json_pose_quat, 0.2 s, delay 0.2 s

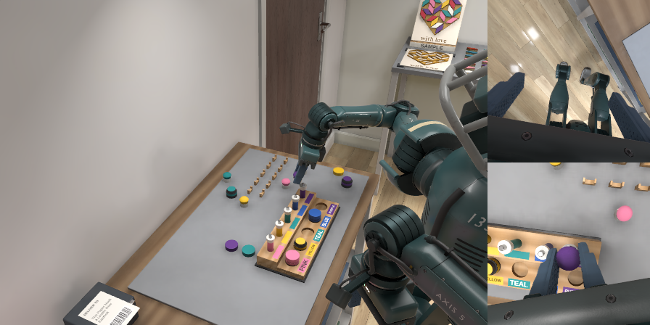R 251 -469 132, 26 -10 -96, -37 -93 -1, 26. L 376 153 287, 0 0 -100, 0 -100 0, 110. Base. Camera 678 528 913, -21 -80 -56, -96 27 -3
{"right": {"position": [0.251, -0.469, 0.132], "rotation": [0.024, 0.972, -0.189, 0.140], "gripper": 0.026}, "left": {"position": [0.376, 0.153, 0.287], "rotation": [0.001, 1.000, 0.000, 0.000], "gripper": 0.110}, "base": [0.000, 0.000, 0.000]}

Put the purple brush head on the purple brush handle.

{"right": {"position": [0.229, -0.474, 0.130], "rotation": [0.026, 0.972, -0.189, 0.136], "gripper": 0.001}}
